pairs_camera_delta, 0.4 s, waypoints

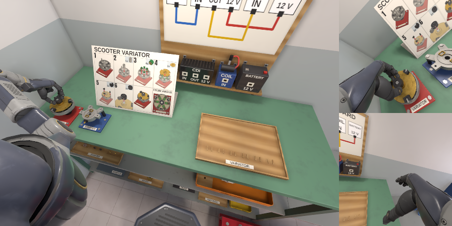R 484 111 285, 0 16 99, 69 -72 11, 96, tips 15 -12 123, 21 106 124, 4 106 125, -13 107 122, -28 104 102. L -531 -66 707, 0 63 78, -33 74 -59, 23, tips 15 -27 124, 24 -65 126, 6 -65 125, -10 -41 57, -22 -42 52. Base. Head 18 52. Camera 1423, 0 -62 -78

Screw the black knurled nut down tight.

R: position x=+0 y=+0 z=+0 | L: position x=+0 y=+0 z=-1 rotation rx=+0.5 ry=+15.6 rz=+19.6 grip=-15 thumb thumb_x=+2 thumb_y=-20 thumb_z=-6 index index_x=-2 index_y=+13 index_z=-4 middle middle_x=+0 middle_y=+7 middle_z=-3 ring ring_x=+0 ring_y=+0 ring_z=+0 little little_x=+0 little_y=+0 little_z=+0 | base forward=+0 left=+0 turn_left=+0.0 | head pan=-0.1 tilt=-0.1
